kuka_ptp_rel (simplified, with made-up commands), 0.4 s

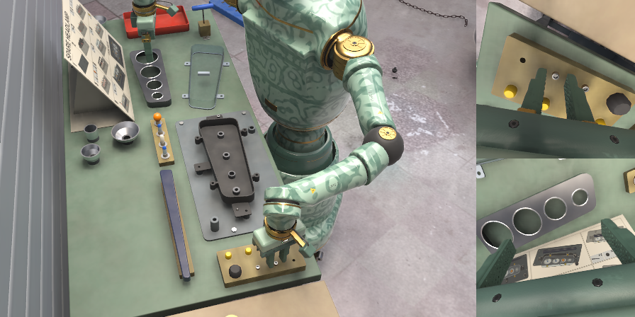R joints 129 64 -100 122 -112 118 -127, 418 -280 175, -1 0 -100, 57 82 0, 110. L joints 95 61 -83 71 121 -108 -57, 563 479 43, 0 0 -100, 98 -20 0, 24. Torso joints 239. Base. Camera 1057 946 1083, -44 -54 -72, -78 62 0

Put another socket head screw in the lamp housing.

R: PTP_REL {A1 -0.02, A2 -0.06, A3 -0.01, A4 -0.04, A5 0.00, A6 -0.01, A7 0.02}
L: PTP_REL {A1 -0.90, A2 -0.06, A3 0.05, A4 -0.02, A5 -0.73, A6 1.16, A7 -0.53}
